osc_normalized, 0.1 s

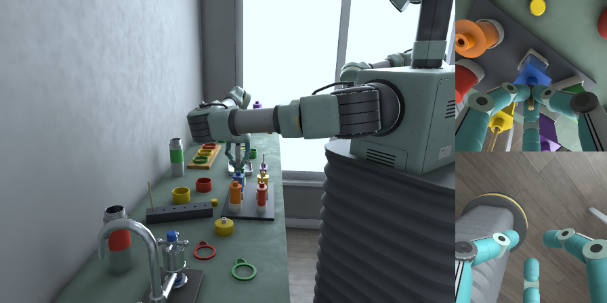R 416 -255 210, -1 0 -100, -38 -93 0, 31, tips 0 -24 147, 20 12 146, -20 12 146. L 530 185 143, -2 2 -100, 90 44 -1, 4, tips 0 10 146, 9 -5 146, -9 -5 146. Base. Camera -372 778 546, 81 -50 -31, -53 -85 -2

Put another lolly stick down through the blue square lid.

[0.000, 0.000, 0.000, 0.000, 0.000, 0.000, 0.57, 0.000, 0.000, 0.000, 0.000, 0.000, 0.000, 0.000, 0.000, 0.000, 0.003, -0.003, 0.073, 0.000, 0.000, 0.000, 0.84, 0.000, 0.011, 0.001, 0.010, -0.001, 0.000, -0.011, -0.001, 0.000, 0.000, 0.000, 0.000]
